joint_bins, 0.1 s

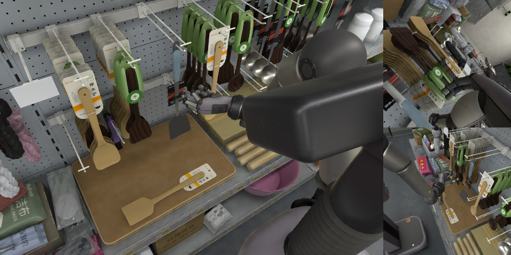R joints 154 -3 -11 134 -46 81 -70, 517 -108 490, 100 0 0, 0 100 0, 36, tips 13 15 104, 20 64 105, 6 63 105, -8 34 55. Torso joints 723. Camera 36 216 1014, 54 -36 -76, -53 -85 2

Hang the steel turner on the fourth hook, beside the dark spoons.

128 128 128 129 128 129 127 115 128 128 128 128 128 128 128 128 128 128 128 128 128
